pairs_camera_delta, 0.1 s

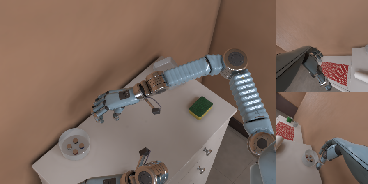R -112 98 1553, -15 59 79, -97 6 -22, 41, tips 16 58 128, 25 115 127, 6 115 127, -11 117 122, -27 120 106. L -127 312 1217, -1 57 82, 100 -2 3, 108, tips 16 -23 126, 25 -155 127, 6 -155 127, -11 -156 122, -28 -156 103. Camera 1526, 2 -57 -82

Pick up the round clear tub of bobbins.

R: position x=-37 y=+30 z=+18 rotation rx=+0.0 ry=-2.0 rz=+0.2 grip=-1 thumb thumb_x=+0 thumb_y=+1 thumb_z=+0 index index_x=+0 index_y=+1 index_z=+0 middle middle_x=+0 middle_y=+0 middle_z=+0 ring ring_x=+0 ring_y=+0 ring_z=+0 little little_x=+0 little_y=-1 little_z=+0 | L: position x=+0 y=+0 z=+0 rotation rx=+0.0 ry=+0.1 rz=+0.0
